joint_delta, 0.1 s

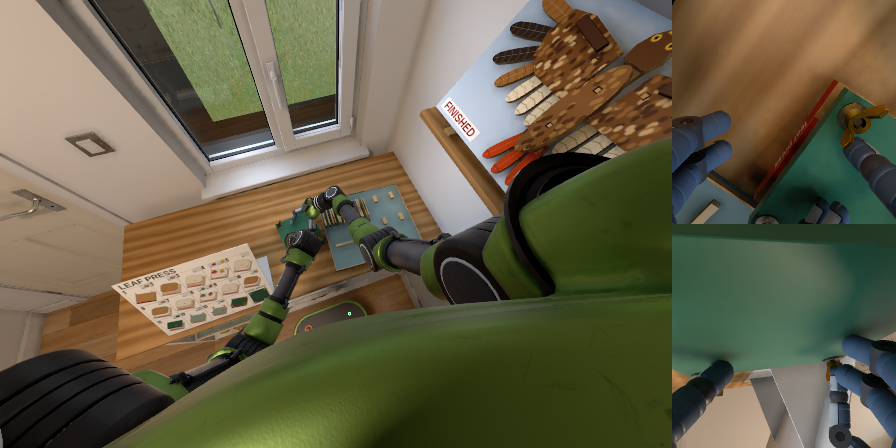R joints -5 19 48 65 -54 149, 524 0 868, -34 69 -64, -92 -37 9, 74, tips 0 -45 145, 12 48 146, -12 44 147. L joints -41 -2 91 -37 -78 -102, 407 17 878, -3 -2 -100, 84 54 -4, 79, tips 0 51 144, 12 -45 146, -12 -45 147. Torso joints 787. Base. Head -20 64. Camera 88 -21 1771, 41 -14 -90, -34 -94 0

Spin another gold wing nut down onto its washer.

R497502480502510484499t500499501i500495501m500500500 L492466535502494504496t500495501i500500500m500500500 T499 B500500500 E500500
